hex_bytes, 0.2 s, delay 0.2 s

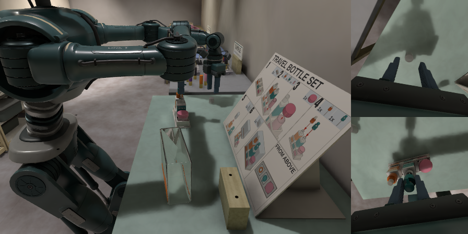R 14 300 810, 0 100 0, 8 0 -100, 26. L 162 359 965, 1 100 0, 41 0 -91, 46. Base. Camera 428, -1 46 89, 100 2 0

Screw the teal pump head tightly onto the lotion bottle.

80180380D800800800D5F80080080080080080095A800800800
